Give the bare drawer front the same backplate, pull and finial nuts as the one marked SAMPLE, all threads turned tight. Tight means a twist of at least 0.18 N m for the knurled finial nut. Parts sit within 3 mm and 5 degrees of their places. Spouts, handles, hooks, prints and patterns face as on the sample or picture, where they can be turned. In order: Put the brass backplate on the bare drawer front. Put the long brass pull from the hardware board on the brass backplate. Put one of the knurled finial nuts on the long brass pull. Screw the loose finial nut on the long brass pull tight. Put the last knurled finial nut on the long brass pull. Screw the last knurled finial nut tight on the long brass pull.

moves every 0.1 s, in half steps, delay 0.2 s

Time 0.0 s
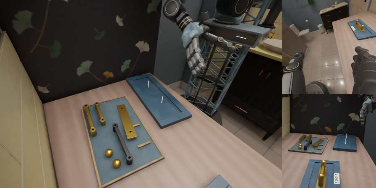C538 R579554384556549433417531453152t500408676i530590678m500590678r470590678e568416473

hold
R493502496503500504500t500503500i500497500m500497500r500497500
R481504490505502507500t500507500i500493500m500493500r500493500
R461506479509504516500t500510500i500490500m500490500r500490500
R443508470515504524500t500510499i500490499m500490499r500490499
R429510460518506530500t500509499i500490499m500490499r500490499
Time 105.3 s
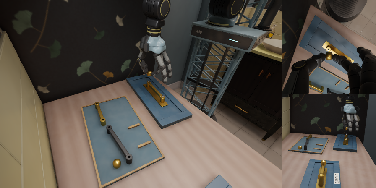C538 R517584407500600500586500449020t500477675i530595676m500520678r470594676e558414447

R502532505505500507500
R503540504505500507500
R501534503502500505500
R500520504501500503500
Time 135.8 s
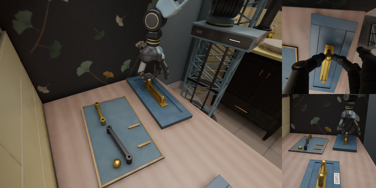C538 R517595408500600500585500552019t500477676i530594676m500519678r470594676e597445383

Rt500509497m500485494
R500498500500498500500t500504499m500493498
R500498500500496500500t500499500m500500501
R500498500500494500500m500501500
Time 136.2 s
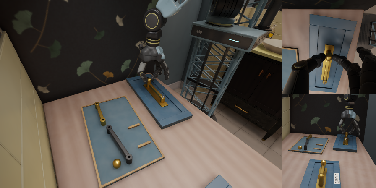C538 R517595408500600500586500552019t500477676i530594676m500519678r470594676e597445383

R500498500500484500500t500499500
R500500500500470500500m500500499
R499500502500444500500t500498500i500504498m500502500r500504498e486486513
R499500502500420500500t500494500i500509496m500506500r500509496
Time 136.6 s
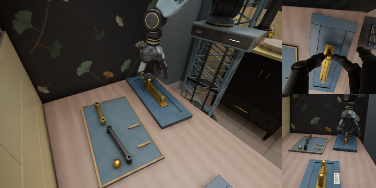C538 R517594408500600500579500561023t500475676i530594676m500521678r470594676e596444385

R500500500500408500500i500518490m500506500r500519490
R498498499500406500500t500497500i500520488r500517490
R498500499500404500500i500517488r500515490e475474530
R498500499500402500500i500512491r500512491
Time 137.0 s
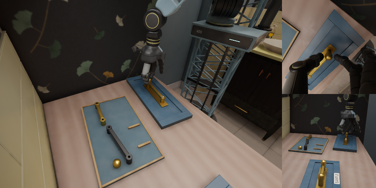C538 R517595408500600500531500595034t500470676i530611667m500527678r470611668e592439390

R500500500501402498500i500507494
R499498502500402500500r500506495
R500500500500402500500i500502498
R501498498500400500500e470474539
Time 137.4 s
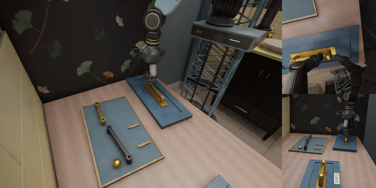C538 R516595408500600500463500593034t500470676i530623658m500528678r470622659e586433397

R501498498500398500500
R500500500500398500500
R500500500500396500500
R500500500501392498500e466482543
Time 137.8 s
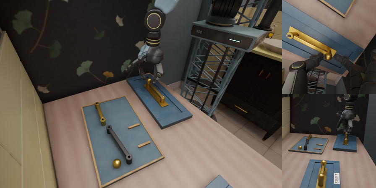C538 R517595408499600500411499545034t500470676i530624657m500528678r470624657e579428405

R501498498501390498500
R501500498498388499500
R500500500498388499500e464484547
R501500503500386500500
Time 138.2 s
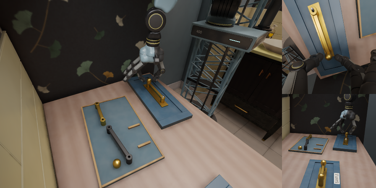C538 R517595407500600500405500470034t500470676i530624657m500528678r470624657e572424415

R503500499500386500500
R503498499500388500500
R499498502501388498500
R500500500500388500500
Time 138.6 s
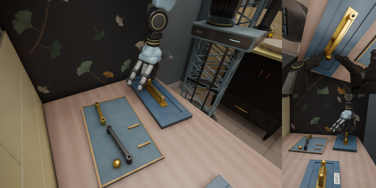C538 R517595407500600500456500410034t500470676i530624657m500528678r470624657e565421424

R500500500498388499500
R501500503498388499500e469496540
R501500503500388500500
R503500499500388500500
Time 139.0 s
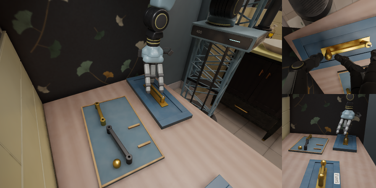C538 R517594408500600500533500406034t500470676i530624657m500528678r470624657e559420433

R500500500500386500500
R498498504500404500500
R499500502500446500500
R501500498500482500500
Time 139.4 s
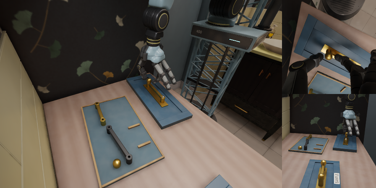C538 R517594408500600500590500456034t500470676i530624657m500528678r470624657e553420440

hold
hold
R502500501t500501500m500499500
R502500501500502500500t500505500m500495500
R502500501500504500500
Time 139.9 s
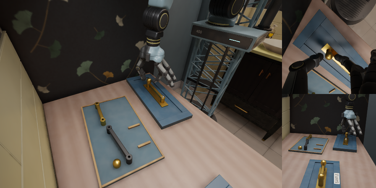C538 R517594408500600500593500463034t500470676i530624657m500528678r470624657e552420441

R500500500500506500500t500505500m500495500
R500500500500516500500t500505500m500495500
R500500500500532500500t500501500m500495500
R503500499500566500500t500501500m500499500
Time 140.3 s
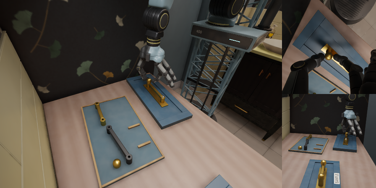C538 R517595408500600500592500460024t500475676i530624657m500522678r470624657e553420441

R501500498500596500500t500505498i500498502m500493497r500499501
R501500498500612500500t500510497i500493506m500487495r500495505
R500500500500616500500t500513495m500483493r500493506e532502456
R500500500500616500500i500492506r500492506
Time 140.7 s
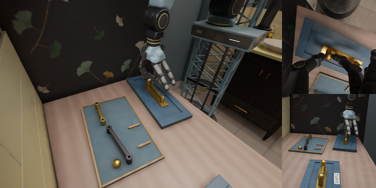C538 R517595408500600500560500420022t500475676i530623658m500520678r470624658e557420435

R500500500500616500500t500513496i500492506r500492506
R500500500500616500500i500492506r500492506
R500500500500616500500t500512496i500492505r500492505e537508452
R500500500500614500500i500492505r500492505
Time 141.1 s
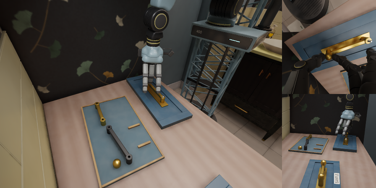C538 R517595408500600500482500402020t500477676i530613666m500520677r470614665e563421426

R500500500500614500500i500492505m500483494r500492505
R500500500500616500500i500492505r500492505
R500500500500616500500i500493504r500493504
R500500500500612500500e540518446
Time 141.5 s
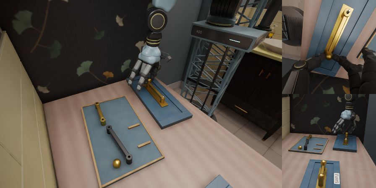C538 R517595408500600500416500445020t500477676i530604672m500520678r470604672e570423417

R499500502500610500500
R500500500502608501500
R499500502502606501500i500498500r500498501
R499500502500604500500
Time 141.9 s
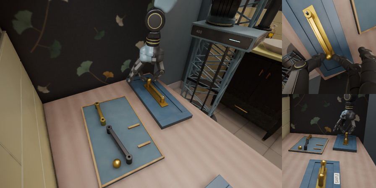C538 R517595408500600500402500522020t500477676i530598675m500520678r470599675e578427407

R499500502500602500500i500498501
R499500502500600500500e537528456
R500500500502598501500
R502500501500596500500
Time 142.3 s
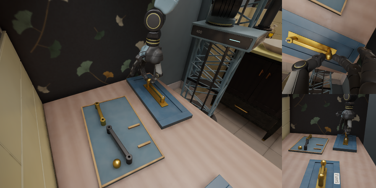C538 R517595408500600500442500581019t500477676i530596676m500520678r470597676e585432398

R501500503500596500500
R501500503500596500500e530530464
R502500501502596501500
R502500501502594501500
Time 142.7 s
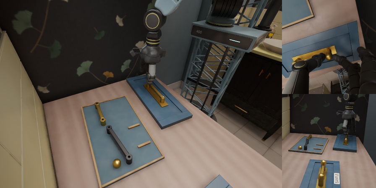C538 R517595408500600500507500600019t500477676i530596676m500519678r470597676e591438391

R501500503500590500500
R499500502500578500500e520526475
R502500501500560500500
R502500501500534500500
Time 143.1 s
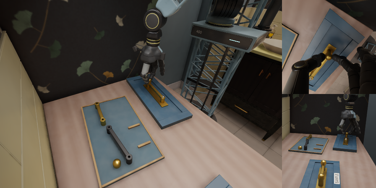C538 R517595408500600500566500575019t500477676i530596676m500519678r470597676e596444385

hold
hold
Rt500511496i500499500m500484494r500499500
R499496502t500505498m500492497
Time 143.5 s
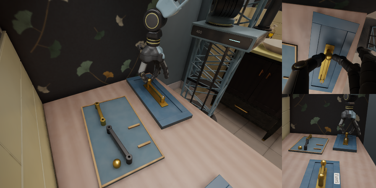C538 R517595408500600500580500559019t500477676i530596676m500519678r470597676e597445384

R499492502t500499500i500501500m500500501r500501500
R499492502500498500500i500501500m500501500r500501500
R500496500500494500500
R500500500500484500500t500499500m500501499
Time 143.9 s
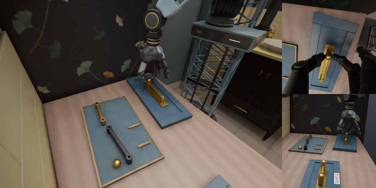C538 R517594408500600500580500560022t500476676i530596676m500521679r470598676e597444384

R500500500500470500500t500498500m500502500
R499500502500444500500t500495500m500505500e489486512
R500500500500422500500t500496500i500509495r500509495
R500500500500408500500i500516491r500515491
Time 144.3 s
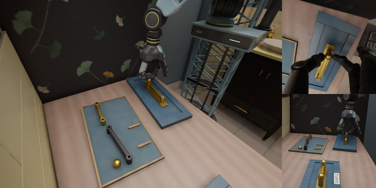C538 R517594408500600500565500576026t500474676i530596676m500523678r470598676e596442386

R498498499500404500500t500499500i500520487m500502500r500520487
R497498501500402500500i500516489r500517488e471472532
R500500500500402500500i500513490r500512491
R501500498500404500500i500508493r500506494
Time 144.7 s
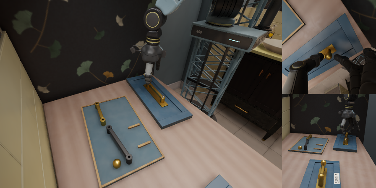C538 R517594408500600500504500600032t500471676i530615664m500526678r470618663e590436392

R500500500500402500500i500505496r500503497
R498498499500400500500r500504496e469474538
R500500500500398500500i500501499r500505496
R501500498500396500500
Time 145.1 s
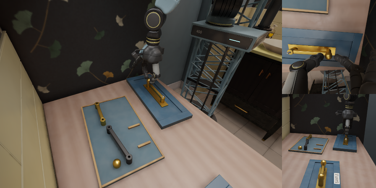C538 R517594408500600500439500579032t500471676i530625657m500526678r470620661e584431400

R500500500501394498500i500501499
R500498500501390498500i500504496e467478546
R500500500498390499500
R500498500498390499500i500503497
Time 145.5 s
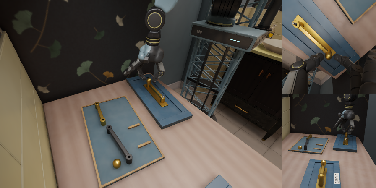C538 R517594408500600501401500516032t500471676i530622659m500526678r470625657e577426408

R499498502500390500500i500504497e468484544
R501500498500388500500
R503500499500388500500i500502498
R500500500500390500500
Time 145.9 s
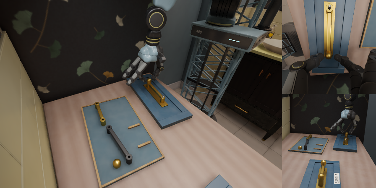C538 R517594407500600500419500441032t500471676i530624657m500526678r470625657e570422418

R499498502500390500500
R502500501501390498500e469494540
R502500501501390498500
R502500501498390499500
